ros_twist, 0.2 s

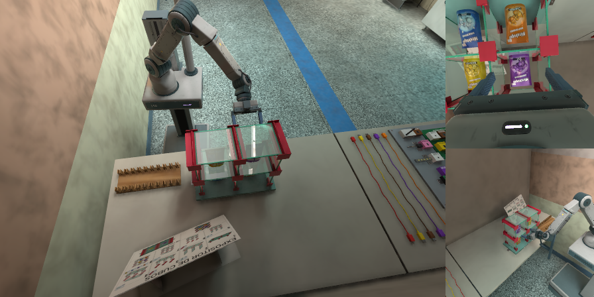R 476 456 1092, 91 10 -40, -11 99 0, 110. Base. Camera 1039 323 1825, -53 1 -85, 4 100 -1

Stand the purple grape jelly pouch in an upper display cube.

twist: {linear: {x: -0.176, y: -0.019, z: 0.048}, angular: {x: 0.00, y: 0.00, z: 0.00}}
gripper: {position: 0.110}
cmd_vel: {linear: {x: 0.000, y: 0.000}, angular: {z: 0.00}}
